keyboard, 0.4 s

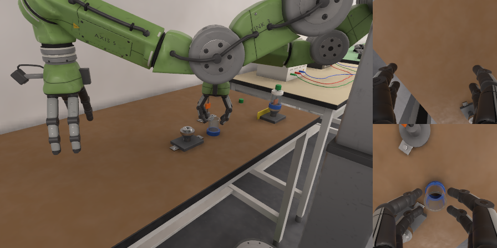R 102 350 790, 0 100 0, 98 0 -18, 43, tips 18 -29 147, 18 30 147, -18 30 147, -18 -30 147. L -242 244 478, 0 100 0, -18 0 98, 126, tips 18 74 147, 18 -74 147, -18 -74 147, -18 74 147. Base. Camera 412, 1 43 90, 100 -1 0

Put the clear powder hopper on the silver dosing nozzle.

R> d1 f18 x29 thumb 0 12 -3 index 0 -15 -4 middle 0 -15 -4 ring 0 14 -4
